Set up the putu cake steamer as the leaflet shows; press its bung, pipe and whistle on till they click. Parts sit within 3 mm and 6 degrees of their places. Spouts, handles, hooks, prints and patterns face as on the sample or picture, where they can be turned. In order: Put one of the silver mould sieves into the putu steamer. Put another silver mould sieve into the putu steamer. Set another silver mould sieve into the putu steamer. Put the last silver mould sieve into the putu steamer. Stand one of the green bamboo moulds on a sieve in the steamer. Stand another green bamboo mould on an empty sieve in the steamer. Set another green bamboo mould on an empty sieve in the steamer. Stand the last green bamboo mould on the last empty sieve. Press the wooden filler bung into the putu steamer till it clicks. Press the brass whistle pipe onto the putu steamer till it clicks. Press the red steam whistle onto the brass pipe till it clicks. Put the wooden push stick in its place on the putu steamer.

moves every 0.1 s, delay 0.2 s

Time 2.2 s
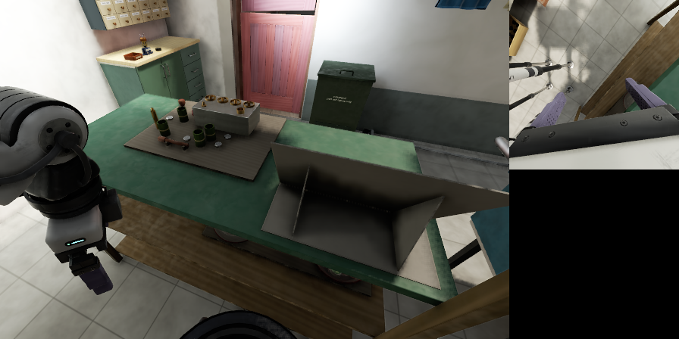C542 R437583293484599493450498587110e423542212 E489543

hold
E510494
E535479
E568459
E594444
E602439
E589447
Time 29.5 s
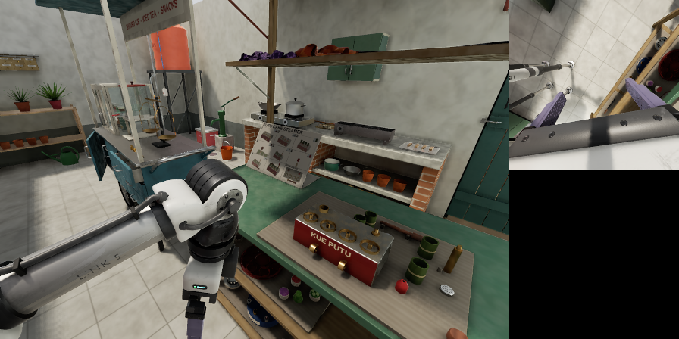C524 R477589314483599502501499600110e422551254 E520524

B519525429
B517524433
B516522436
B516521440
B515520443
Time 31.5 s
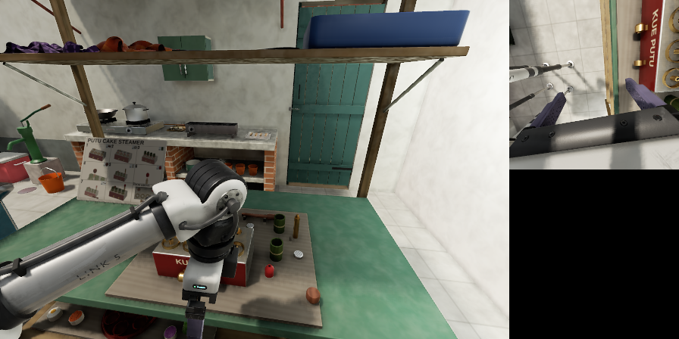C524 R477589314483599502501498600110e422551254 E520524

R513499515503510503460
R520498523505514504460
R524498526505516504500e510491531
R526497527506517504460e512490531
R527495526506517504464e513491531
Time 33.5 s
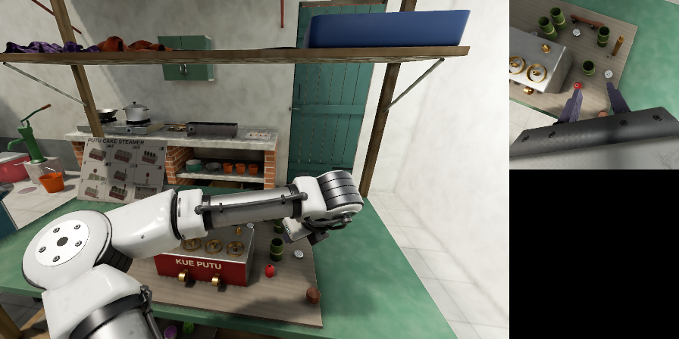C524 R526591359489582556592487537046e445550304 E520524

R511530519505517504500e496519505
R510530518505518504500e494520503
R508531517506518504500e493520501
R507531516506518504500
R506530516506517504500
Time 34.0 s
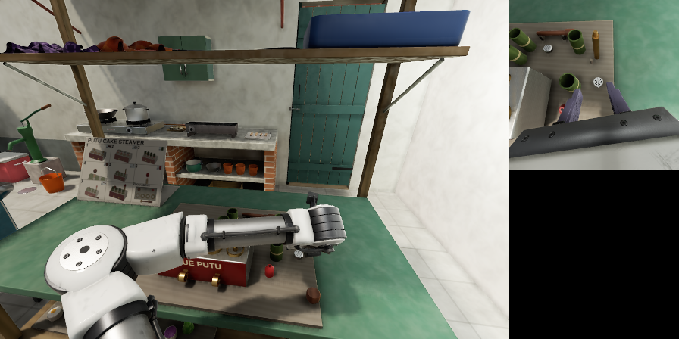C524 R532606369502576565600493505046e444559307 E520524

R505525513505514504500
R503519510503511503500
R502510505
R500503502501502500500
hold
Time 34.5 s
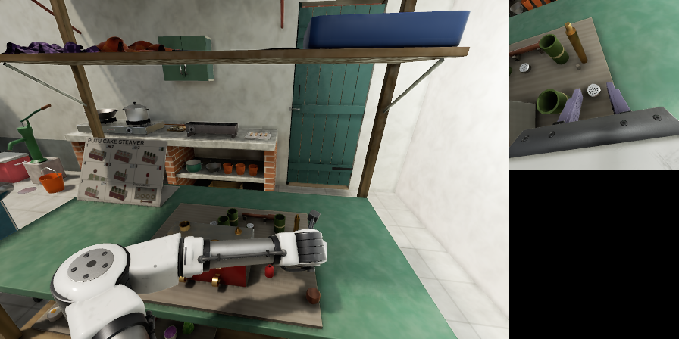C524 R534620376514571569598500479046e441568307 E520524

R500500499
R500501500
R499507505
R498513509
R499515509
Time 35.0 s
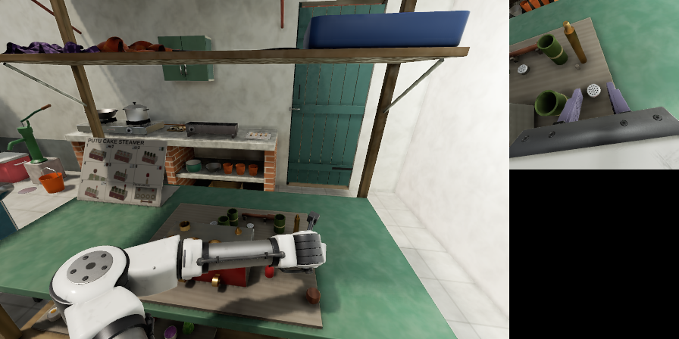C524 R534620377515570570598500479046e441569307 E520524

R500513507
R500508503
hold
R500500500
R500499500500500500480
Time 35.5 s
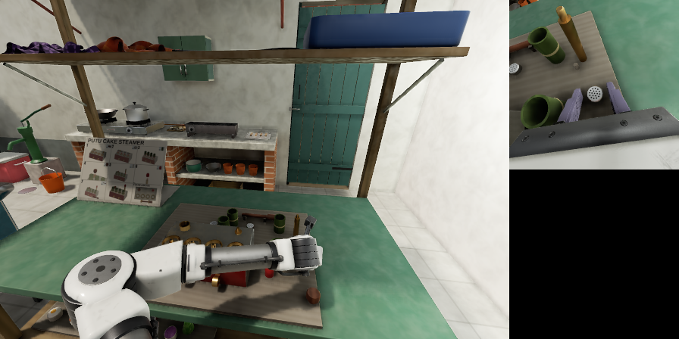C524 R534626380515570569598500479046e442573308 E520524

hold
R500500500
hold
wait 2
R500498500
R500488500500499500500
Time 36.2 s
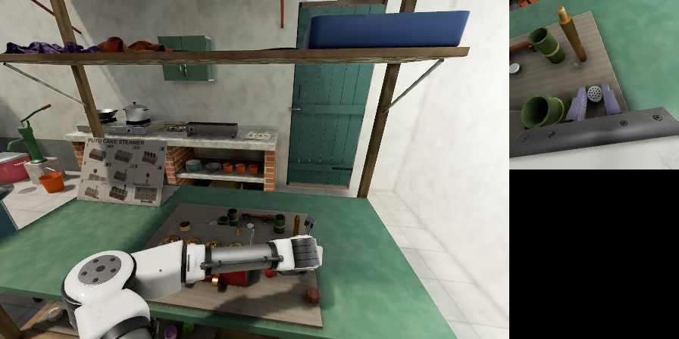C524 R534626380515570570598500479028e442573308 E520524

R498476500500497500500
R493463498500493500500
R485454496500490500500
R475453492500489500500
R466457489500488500500e488473475
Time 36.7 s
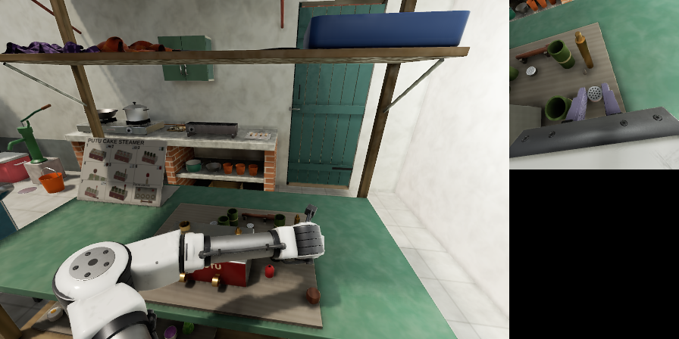C524 R532614379510570570599500486028e442568307 E520524

R458466487500487500500e483478469
R453474485500487500500e480485465
R448482483500488500500e478492461
R446489482500489500500
R449496482499493500500
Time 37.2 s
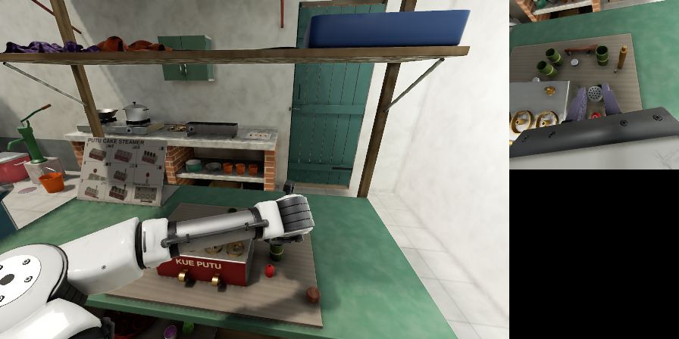C524 R511595372494570571600500508028e435556294 E520524

R454503484499496501500
R463510487
R474514491500500500500
R486511495
hold
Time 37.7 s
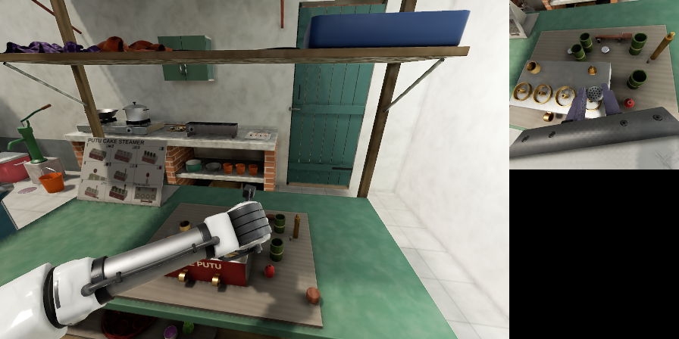C524 R488596364488571570599501517028e423559272 E520524

R500501500
hold
hold
R500504500
R500507500
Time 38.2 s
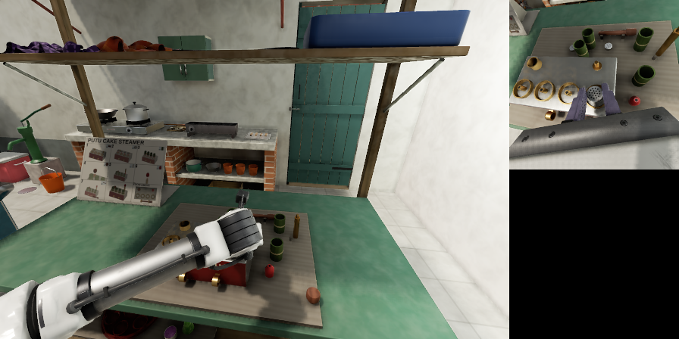C524 R486598363488571570599500517028e421562268 E520524

R500509500
R500508500
R500505500
hold
hold
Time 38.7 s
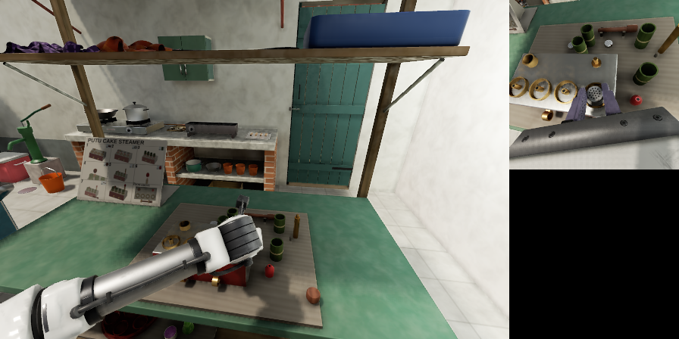C524 R486602363488571570599500517028e421564268 E520524

R500501500500500500510
hold
hold
hold
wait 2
R501494500500500500507
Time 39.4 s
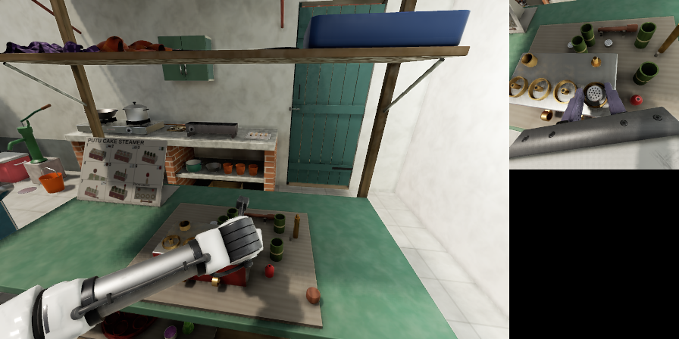C524 R486602363488571570599500517038e421564268 E520524

R502483501499501500500e503488500
R504478509497502500500e506484507
R506480525495504500500e510486521
R508490540494506500500e514492533
R509499549493506500500
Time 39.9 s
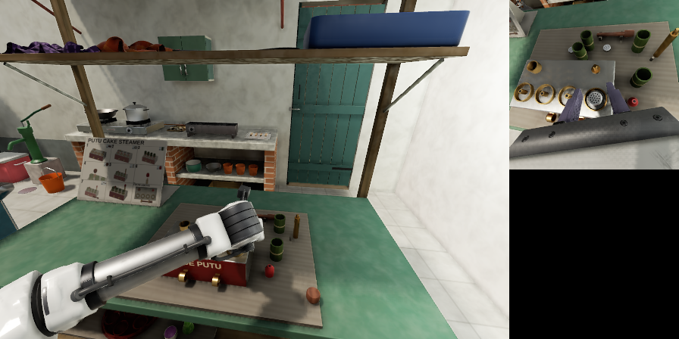C524 R487595366489573568599501515045e422560269 E520524

R509507551493506500500
R509513552493507500500
R508520550493507500500e521511541
R507526548493506500500e522512538
R507532543493506500500
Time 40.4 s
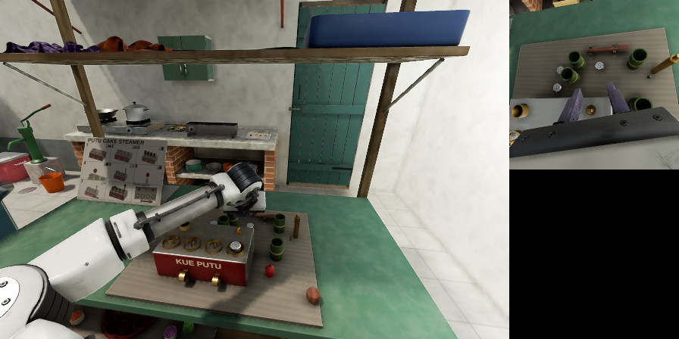C524 R491597391497581558600502503045e431560290 E520524

R506539537493507500500
R504541529494506500500
R503536519495505500500
R502525510497503500500e506512508
R501512504
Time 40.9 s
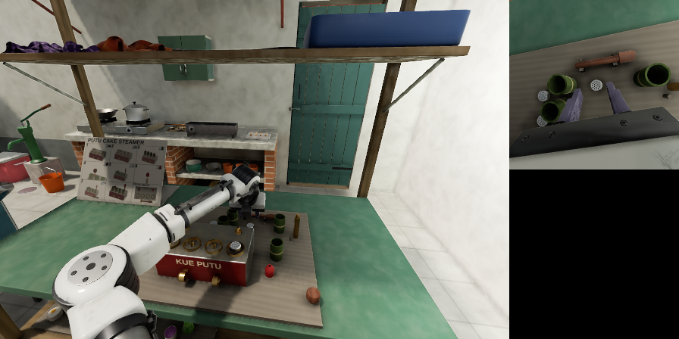C524 R494615411504588547600501491045e442570308 E520524

hold
R499500499500500500500
hold
R500504500
R501512502
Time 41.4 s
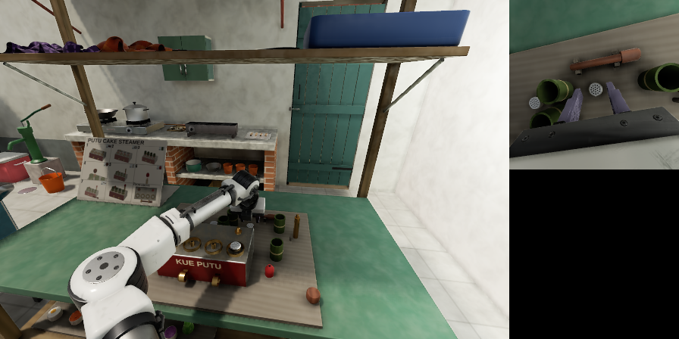C524 R494620412505589545599500490045e443573310 E520524

R501516503
R500515503499500500500
R500511502
hold
hold
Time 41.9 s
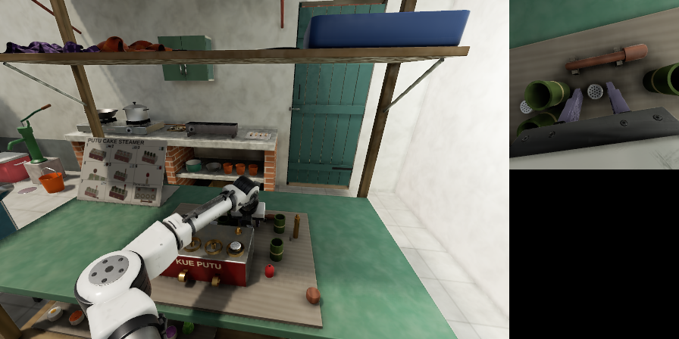C524 R494626413505589545599500490045e444576311 E520524

R500499500501500500480
hold
R500500500500500500500
hold
hold
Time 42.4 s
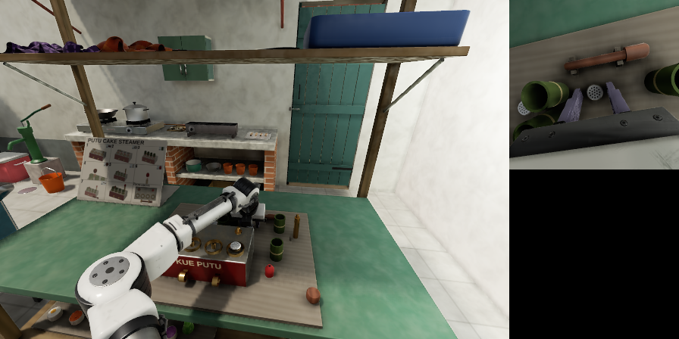C524 R494627413505589545599500490045e444577311 E520524

hold
R500498500
R500489500
R499478499e500487498
R498467496e499480496
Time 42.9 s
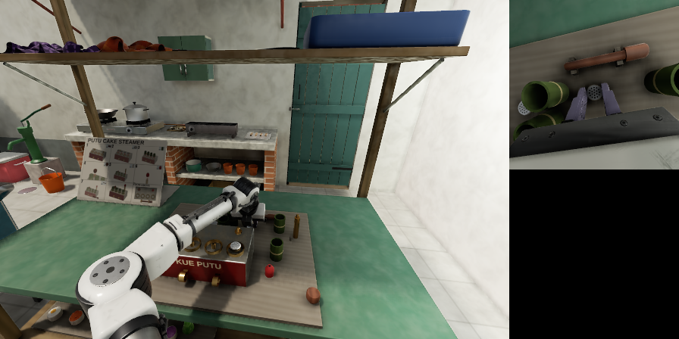C524 R494626413505589545599500489028e444577311 E520524

R495459490e496478492
R491457482500498500500e491478486
R486460474500496500500e486478479
R483466467500493500500e483478474
R481473462499490500500e481481470
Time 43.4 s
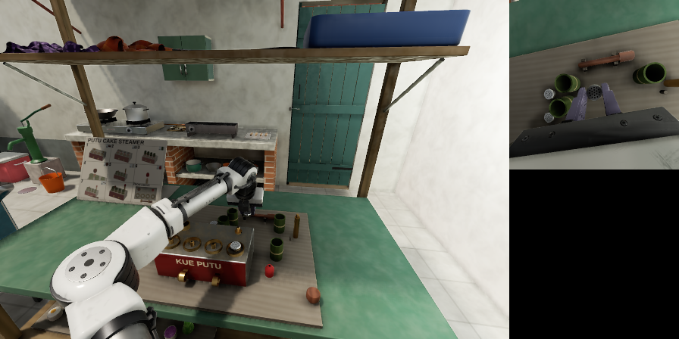C524 R492607408504589545600500491028e442567307 E520524

R479479459499489500500e480485467
R478485456500489500500e480487464
R477491454500488500500e480490461
R476495454499488500500e482492460
R477500457499489499500e484496462
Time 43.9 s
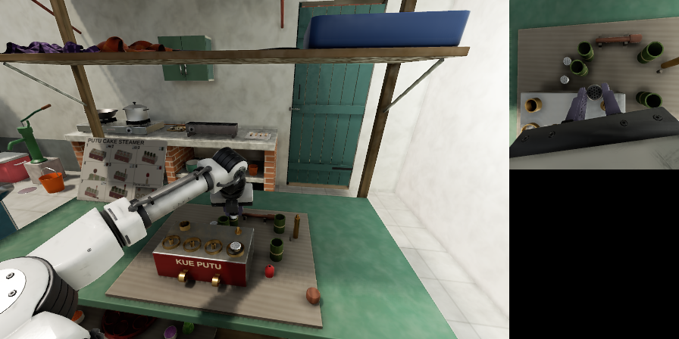C524 R481595386495589546600501509028e432558291 E520524

R479505460499490499500e485499463
R484511468500492500500e489502471
R489515478500494500500e493503480
R495511489499496500500e496503491
R498504496e499501498
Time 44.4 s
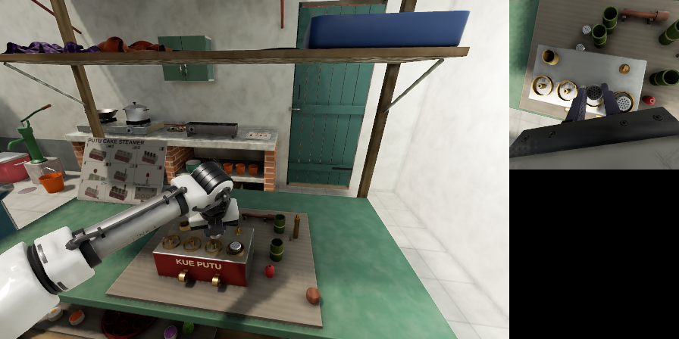C524 R471597366488589544596500527028e424556272 E520524

hold
hold
R500503500
R500507500
R500509500
R500508500
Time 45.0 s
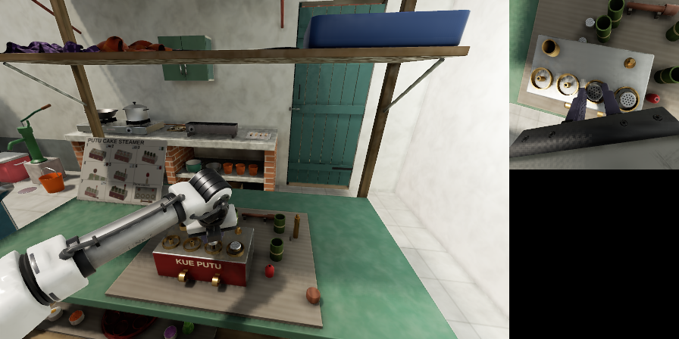C524 R470599364486589543596500529028e423557269 E520524

R500505500
hold
hold
R500500500500500500510
hold
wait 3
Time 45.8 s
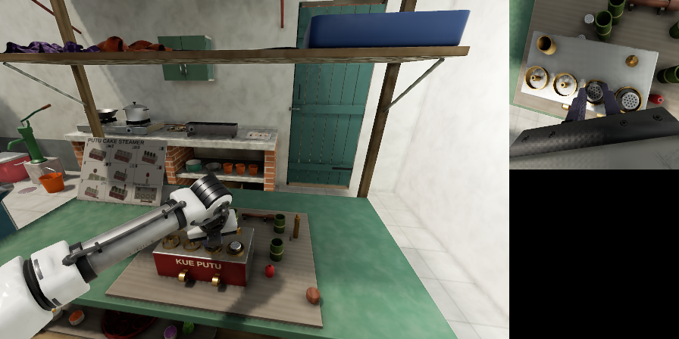C524 R470602364486589543596500529028e423559269 E520524

hold
R500494502500500500507
R499482505
R497477516499501500500e507489511
R494480532498501499500e511490523
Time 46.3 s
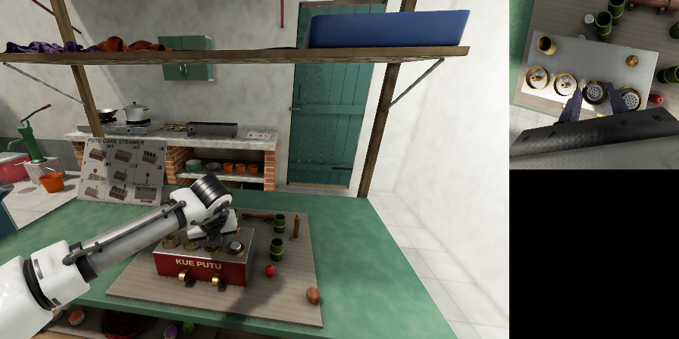C524 R470601365487589543596500529045e423558269 E520524

R491489545497500499500e514496534
R489497552497500499500e516502539
R489505553498501500500e517507540
R489512553498501500500e519510540
R489519552498500500500e520513539
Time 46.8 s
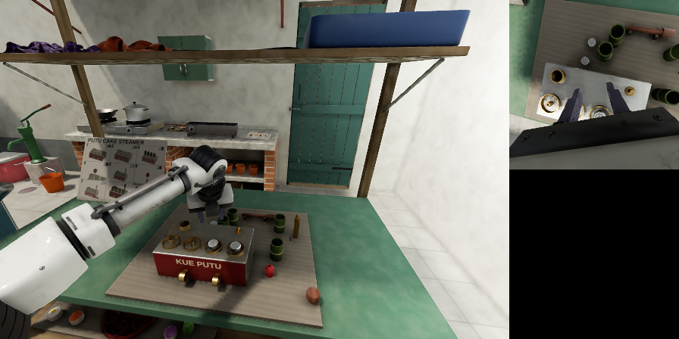C524 R466593382488591539596500528045e429555283 E520524

R489526549498500499500e521517538
R491533543498501499500e520520534
R492542536498501500500e517524527
R494543526e512523520
R497539514499500500500e506522512
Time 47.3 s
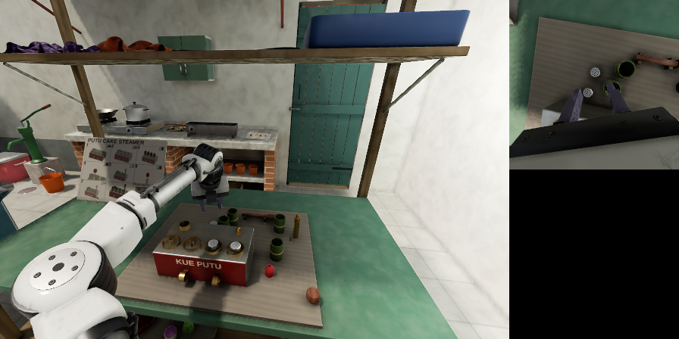C524 R461604408491593535596500527045e439563303 E520524

R499527505e502513506
R500513502e500506501
hold
hold
hold
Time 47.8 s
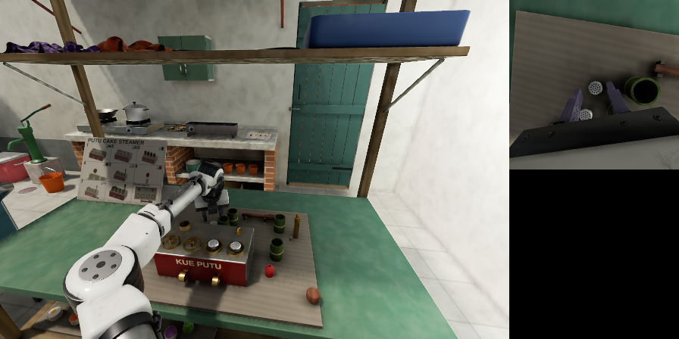C524 R459621415491594533596500527045e443571309 E520524

R499507500
R499514501
R499517502
R500514503
hold
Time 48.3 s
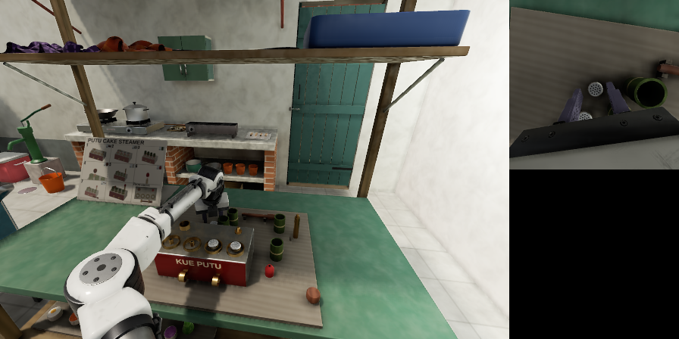C524 R459624416491594533596500527045e443573309 E520524

R500503500
hold
R500500500499500500480
R500500500
hold
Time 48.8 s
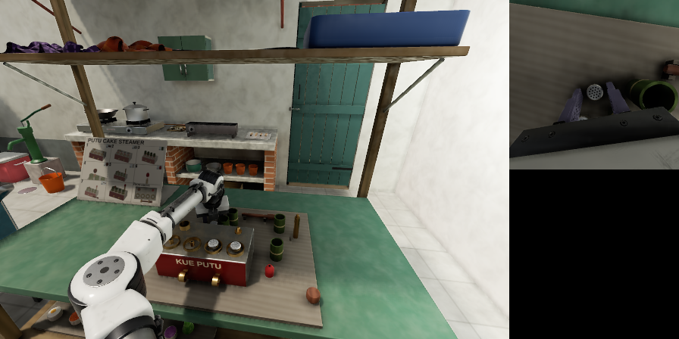C524 R459627416491594533596500527045e443575310 E520524

hold
hold
hold
hold
hold
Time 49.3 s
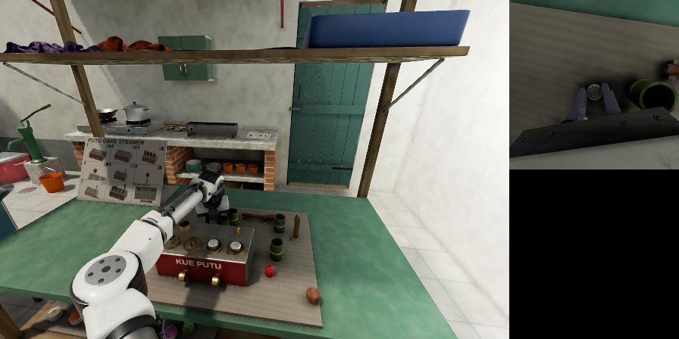C524 R459627416491594532596500527028e443575310 E520524

R500493500
R500482500
R500468496500499500500e500483497
R499456490500498500500e497475491
R497452481500497500500e492473485
R497455470500497500500e486475477
R496462461500497500500e481477470
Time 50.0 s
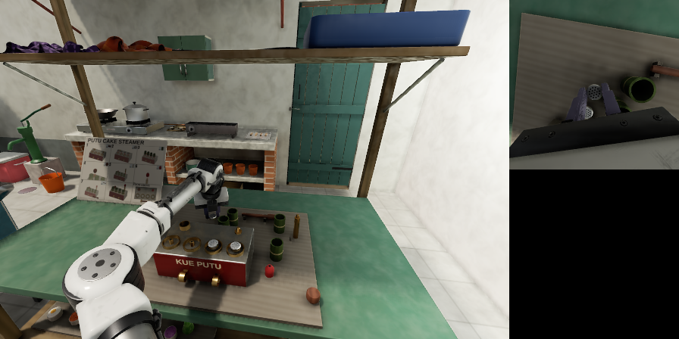C524 R459615414490594532596500528028e443569308 E520524

R496470454500497500500e478481464
R496478449500496499500e477484460
R495486446499496499500e477489456
R495493446499497500500e478493454
R495500447499497500500e481497456
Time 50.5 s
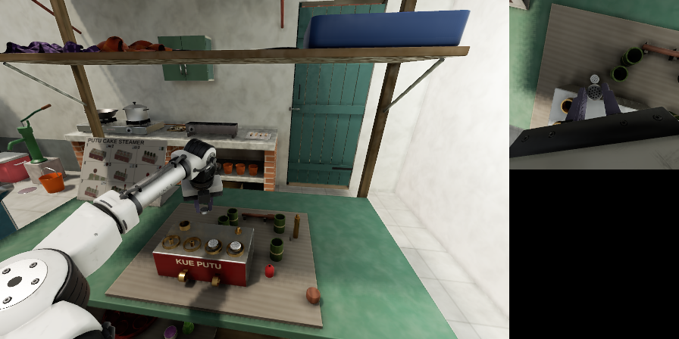C524 R457596393488594533594500534028e433557292 E520524

R496507454e484501461
R497514465499498500500
R498513479
R499508491500499499500
hold
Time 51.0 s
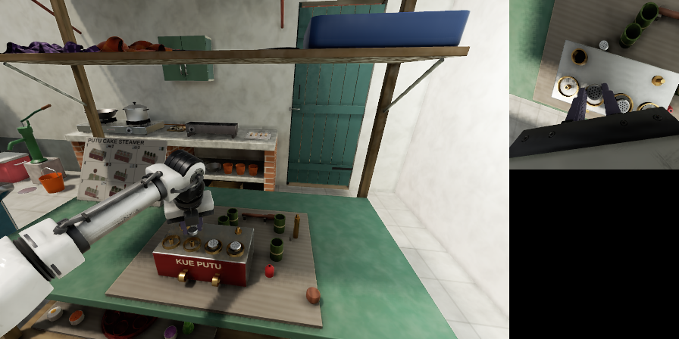C524 R455597369486594532592501538028e424556271 E520524

hold
hold
R500504500
R500507500499500500500
R501509500
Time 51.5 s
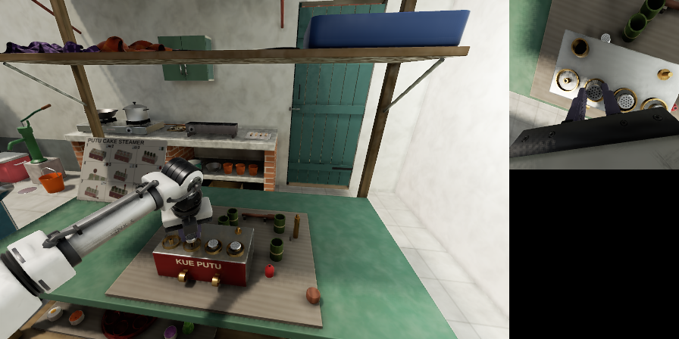C524 R455599366487594532592500539028e423558269 E520524

R501508500
R500505500
hold
hold
R500501500500500500510
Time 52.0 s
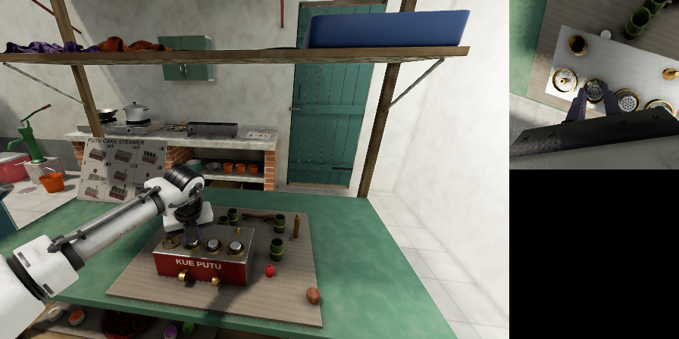C524 R455602366487594531592500539028e422559269 E520524

hold
hold
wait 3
R500493501499500500507
R501481503498500499500e505488505
R501473511494501498500
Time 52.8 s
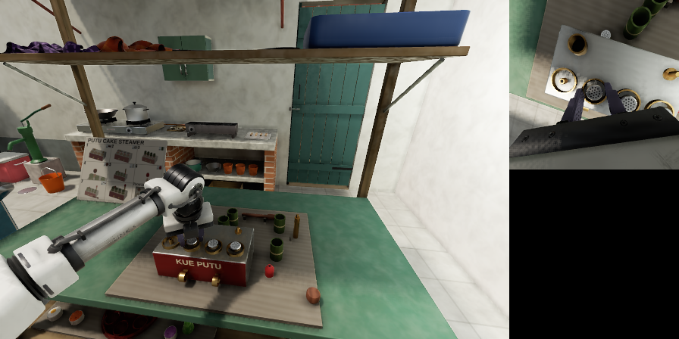C524 R455603366487594531592500539038e422560269 E520524

R500472524490502497500
R499479537488502496500
R498487545487501495500e532495558
R498499547486501495500e538501561
R498510547487502495500e543508562
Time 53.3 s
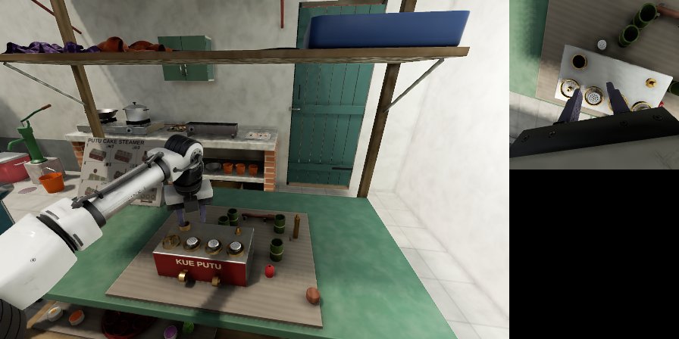C524 R455591376492598518593501537045e429554283 E520524

R499524542487502495500e545516558
R499537534487502496500
R500546522487502496500
R501551511487502496500
R501548503488501497500
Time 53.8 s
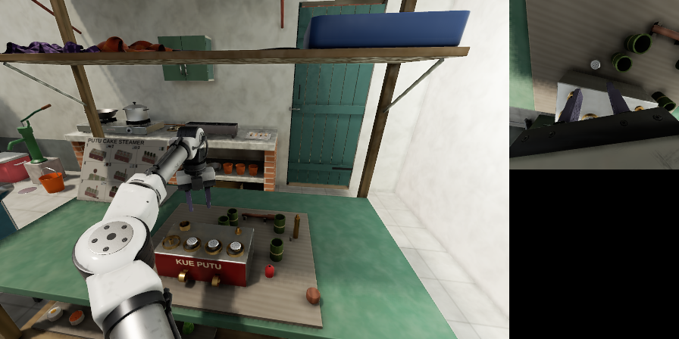C524 R454599398503600493594499534045e452560314 E520524

R502539499490501497500
R501525497494501498500
R500511498
hold
hold
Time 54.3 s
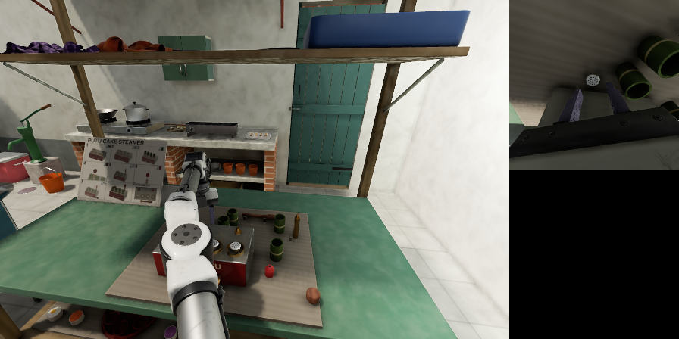C524 R455621400510596474595499531045e469573327 E520524

hold
hold
R500507499
R500515499499500500500
R500517498
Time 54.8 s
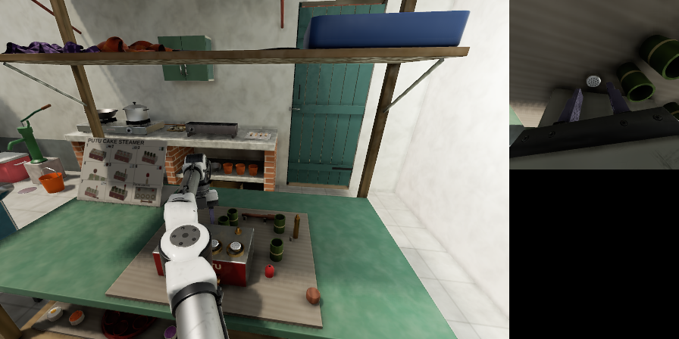C524 R455621400510596474595499531045e468574327 E520524

R501514498
R500507499
R500502500
hold
R500500500500500500480
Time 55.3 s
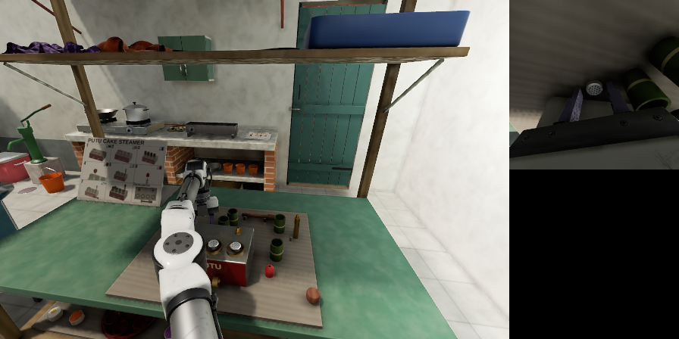C524 R455628399510596473595499531045e465577326 E520524

hold
hold
hold
hold
hold
R500498500
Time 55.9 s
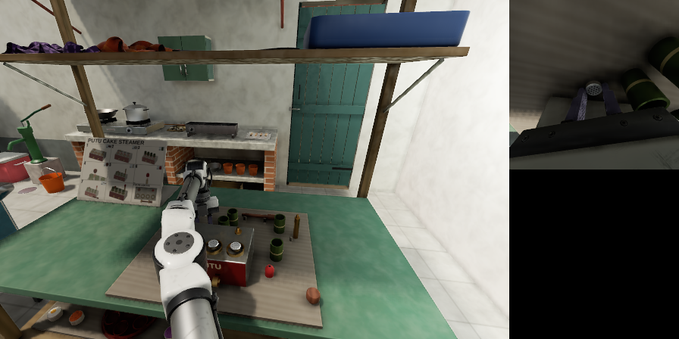C524 R455628399510596473595499531029e465577326 E520524

R500489500
R500477500500499500500
R500464499501498500500
R500457498500497500500
R499460497
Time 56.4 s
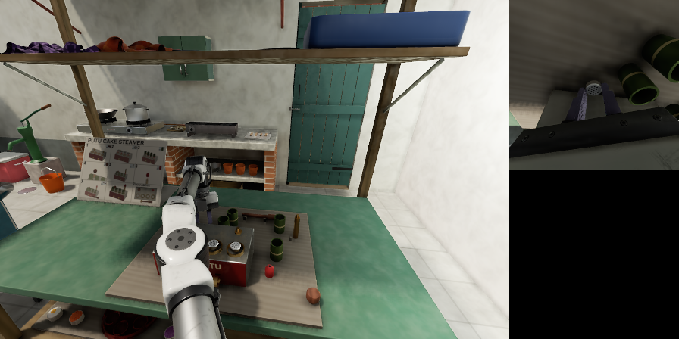C524 R455621399510596473595499532028e466575327 E520524

R499469496500498500500e511480502
R498475496500498500500e510481500
R497471495500498500500e512481499
R496462490500498500500e502474494
R492456483500497500500e488464484
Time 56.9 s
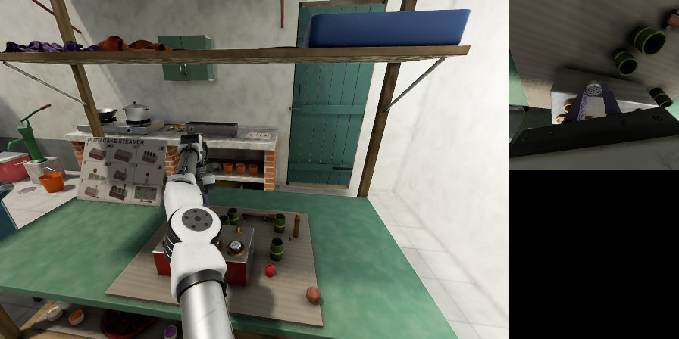C524 R455603397511596474593499536028e472564327 E520524

R487462475500496500500e470459470
R485474468500496499500e456464460
R482490461499496499500e448475452
R481504458499496500500e446489449
R482520459500496500500e448501452
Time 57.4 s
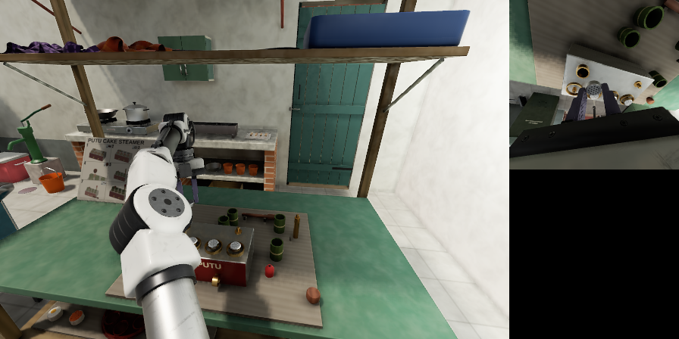C524 R449585385512596475591499541028e462547316 E520524

R484530465500497499500e456511458
R489532475500497499500e470512471
R494527485e482511483
R498515494500499500500
R499505499
